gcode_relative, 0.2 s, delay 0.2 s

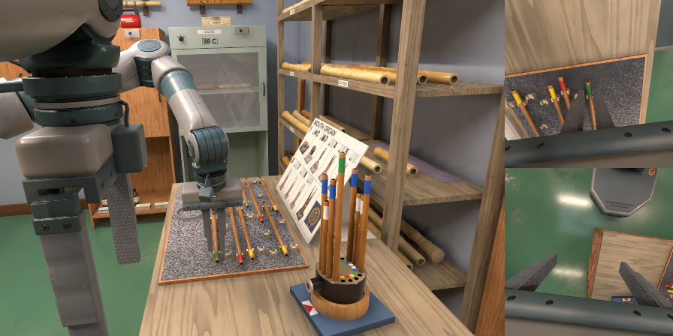R 469 -231 277, 0 0 -100, 0 100 0, 128. L 572 208 61, 0 17 -98, -100 0 0, 17. Base. Camera 567 -526 489, 13 94 -31, 99 -14 -3

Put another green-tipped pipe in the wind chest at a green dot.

T2 G91 G1 X-0.4 Y0.0 Z-14.2 A0.0 B0.0 C0.0 S13.8
